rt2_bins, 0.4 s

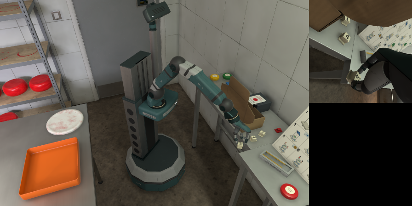R 696 -114 908, 10 -38 -92, 95 32 -3, 11, tips 15 30 124, 15 67 125, 6 44 67. Base. Camera 803 -1047 1896, -46 63 -63, 83 55 -6

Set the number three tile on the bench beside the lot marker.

0 175 106 110 127 123 123 255 128 128 128 128 128 128 128 128 128 128 128 128
